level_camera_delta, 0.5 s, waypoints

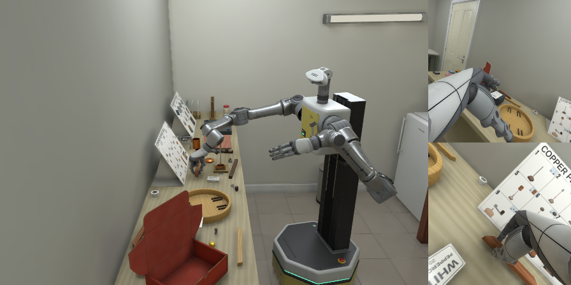R -118 919 1853, -5 100 7, -99 -4 -16, 6, tips 16 35 134, 17 67 135, 7 48 68, -11 47 60. L 278 640 1482, -78 50 37, 55 28 79, 104, tips 9 10 133, 25 -112 135, 6 -113 135, -11 -113 131. Base. Camera 948, -1 37 93, 100 2 0

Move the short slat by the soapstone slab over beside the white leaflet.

R499509501500499501494t505520493i503481493m500500500r500499501 L500500500500500500500
